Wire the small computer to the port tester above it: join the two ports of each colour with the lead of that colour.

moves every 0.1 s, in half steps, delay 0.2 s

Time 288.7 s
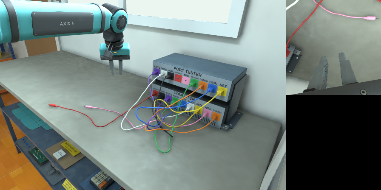C527 R464572440495595529402501481022

R330554505507422507500
R330552505507422507500
R330552505507424509500
R332550505507424511500
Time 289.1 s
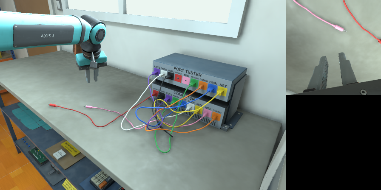C527 R436581441481594527419501441022

R336552506507428511500
R346556505505432511500
R376558505503446508500
R411556503501462506500
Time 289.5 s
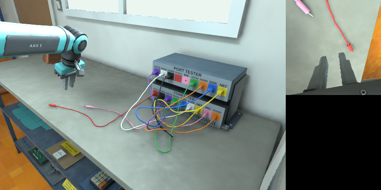C527 R409590442466592519451500413022

R450540500501478504500
R476522499
hold
R498500498500500502500
